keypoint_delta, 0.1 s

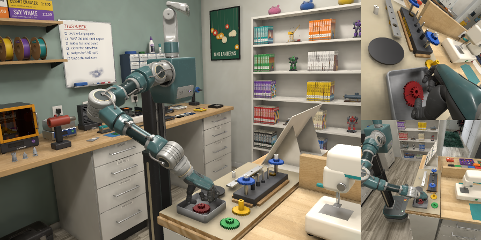R 53 509 981, -1 100 1, 100 1 8, 24, tips 16 20 107, 17 74 108, 6 44 74, -10 40 66, -21 39 59. Base. Camera 550, -1 20 98, 100 5 0

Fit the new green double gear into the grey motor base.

R525488470505500503496500499t500500500i500500500m500500500r500500500l500499501 B500500500
